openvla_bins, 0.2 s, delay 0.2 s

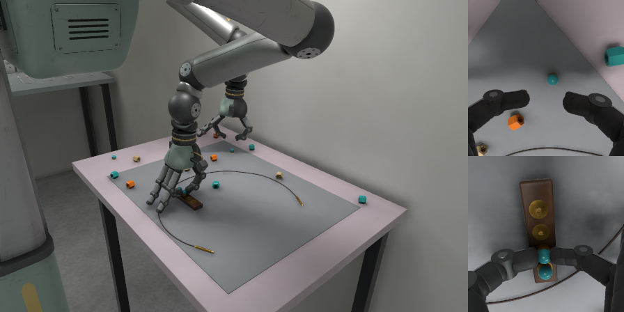R -131 100 883, -7 92 38, -74 21 -64, 8, tips 0 -15 129, 23 83 144, 0 10 130, -23 83 144. L -12 -57 1143, -9 90 44, 99 14 -10, 29, tips 0 25 129, 23 -103 129, 0 -22 130, -23 -102 129. Base. Camera 487, 2 -90 -43

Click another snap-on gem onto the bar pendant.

128 128 128 128 128 128 24 128 126 128 128 128 128 128 130 128 128 128 128 128 128 128 128 128 128 59 128 128 128 128 128 128 128 128 128 128 128 128 128 128 128
